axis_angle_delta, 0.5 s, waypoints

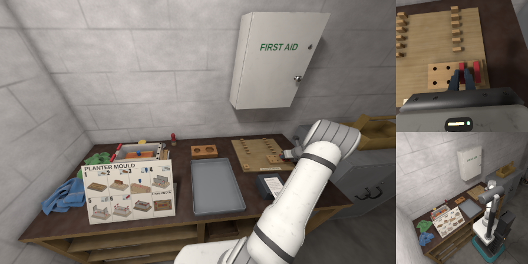R 576 -476 53, 56 -1 -83, -3 -100 0, 12. Base. Head -5 36. Camera 11 142 704, 81 -7 -59, -9 -100 0

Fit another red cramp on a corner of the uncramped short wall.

position: 0.5 4.0 4.7; gripper: 0.0
